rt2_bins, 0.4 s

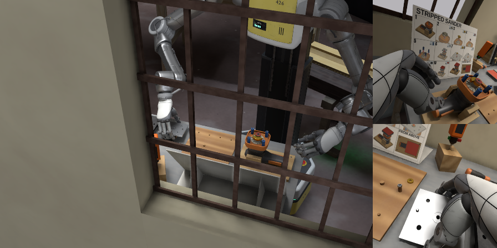R 589 -193 15, -9 33 -94, 97 25 0, 88, tips 8 -14 131, 26 94 135, 6 86 134, -11 92 131. L 495 343 147, 7 -82 -57, -100 -8 0, 27, tips 15 -29 134, 24 -72 136, 6 -72 135, -11 -73 131. Base. Camera 1701 728 1358, -59 -45 -67, -58 81 -4

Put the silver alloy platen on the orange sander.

0 128 128 128 128 128 128 14 128 124 126 128 138 128 128 137 128 128 136 128 128 128 128 128 128 128 189 128 128 128 128 128 128 128 128 128 128 128 128 128 128 128
